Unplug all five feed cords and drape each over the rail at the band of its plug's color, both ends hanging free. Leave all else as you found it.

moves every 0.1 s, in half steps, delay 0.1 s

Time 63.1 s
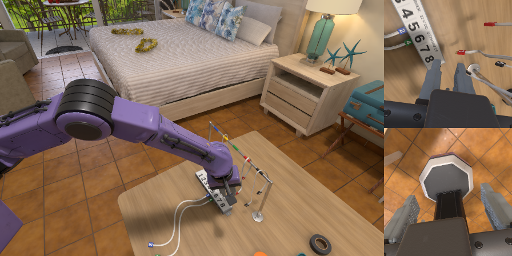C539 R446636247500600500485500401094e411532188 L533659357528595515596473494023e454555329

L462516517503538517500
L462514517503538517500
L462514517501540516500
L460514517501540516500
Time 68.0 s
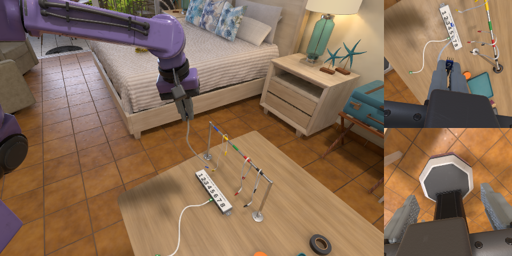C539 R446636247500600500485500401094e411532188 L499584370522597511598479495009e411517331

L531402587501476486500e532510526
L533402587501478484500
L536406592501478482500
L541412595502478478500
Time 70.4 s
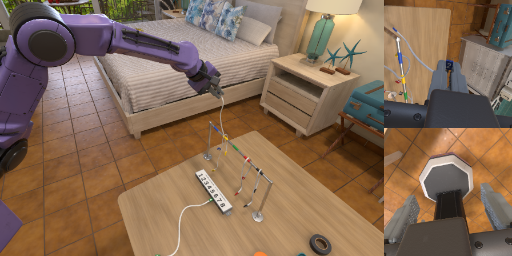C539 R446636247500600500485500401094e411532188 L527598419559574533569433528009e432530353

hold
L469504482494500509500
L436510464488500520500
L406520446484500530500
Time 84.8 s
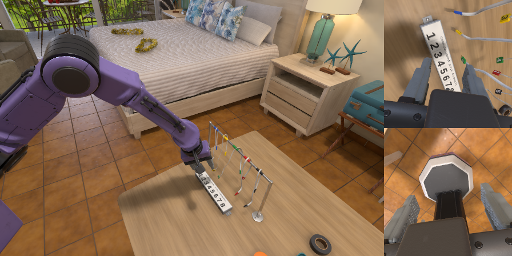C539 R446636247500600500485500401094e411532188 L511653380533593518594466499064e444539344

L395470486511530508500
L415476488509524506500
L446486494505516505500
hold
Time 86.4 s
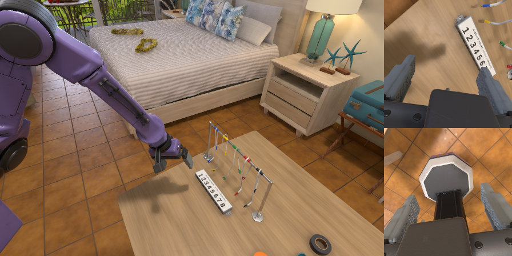C539 R446636247500600500485500401094e411532188 L489647377533593518593472476094e429526345

hold
hold
hold
hold
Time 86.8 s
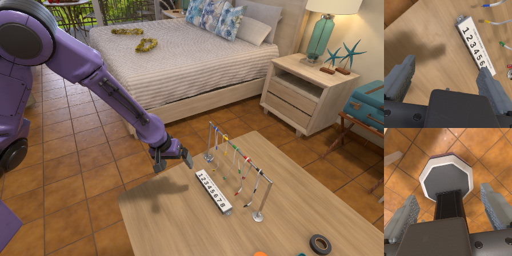C539 R446636247500600500485500401094e411532188 L489647377533593518593472476094e429526345

hold
hold
hold
hold
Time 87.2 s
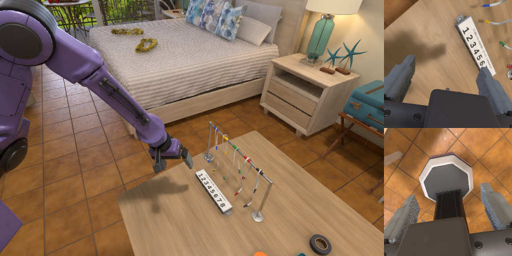C539 R446636247500600500485500401094e411532188 L489647377533593518593472476094e429526345

hold
hold
hold
hold
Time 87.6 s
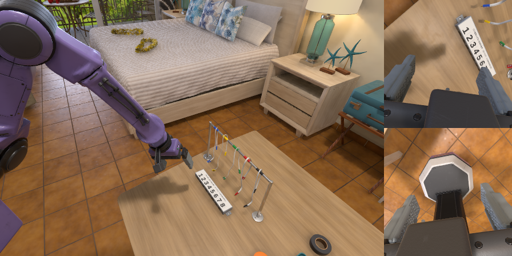C539 R446636247500600500485500401094e411532188 L489647377533593518593472476094e429526345

done
